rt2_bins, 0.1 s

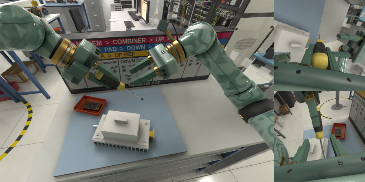R 450 -39 280, -5 88 -47, 100 5 -1, 52. L 444 38 272, 2 -71 -71, 2 -71 71, 29. Base. Head -7 44. Camera 162 -10 492, 71 -9 -70, -12 -99 0

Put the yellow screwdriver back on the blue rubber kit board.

0 128 128 128 128 128 128 133 128 128 128 128 128 128 255 128 128 128 128 128
